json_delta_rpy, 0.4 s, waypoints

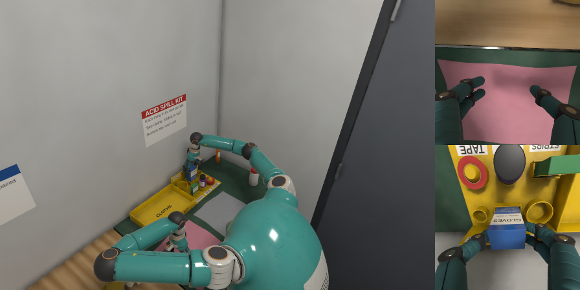R 656 -290 113, 19 -1 -98, 0 100 -1, 51, tips 0 -34 145, 12 34 147, -12 34 147. L 323 159 55, -2 0 -100, 100 -2 -2, 76, tips 0 47 145, 12 -46 146, -12 -46 146. Base. Camera -213 652 1117, 49 -68 -55, -80 -60 3

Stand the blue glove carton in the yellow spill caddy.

{"right": {"position": {"x": 0.3, "y": 0.1, "z": -9.1}, "grip": 0.29, "thumb": {"thumb_x": 0.0, "thumb_y": 9.6, "thumb_z": -1.7}, "index": {"index_x": 0.0, "index_y": -7.7, "index_z": -1.0}, "middle": {"middle_x": 0.0, "middle_y": -7.7, "middle_z": -1.0}}, "left": {"thumb": {"thumb_x": 0.0, "thumb_y": 0.1, "thumb_z": -0.1}, "index": {"index_x": 0.0, "index_y": 0.5, "index_z": 0.3}, "middle": {"middle_x": 0.0, "middle_y": 0.5, "middle_z": 0.3}}}
